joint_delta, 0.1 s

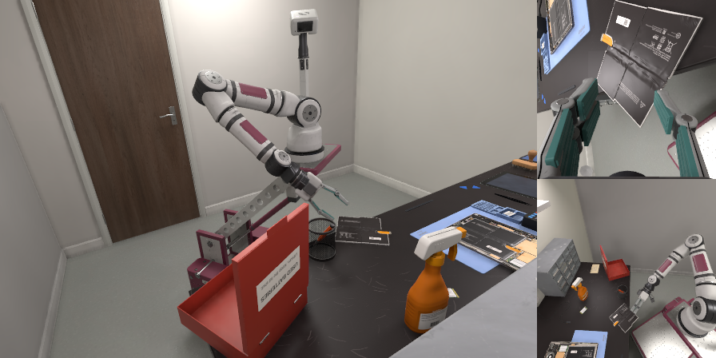R joints 130 67 52 138 -4 8 -35, 426 -271 925, 73 20 -65, -50 -48 -72, 60. Torso joints 494. Camera 681 -1132 1413, -47 80 -38, 88 48 -8

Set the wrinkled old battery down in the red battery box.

R572574496475501558486500
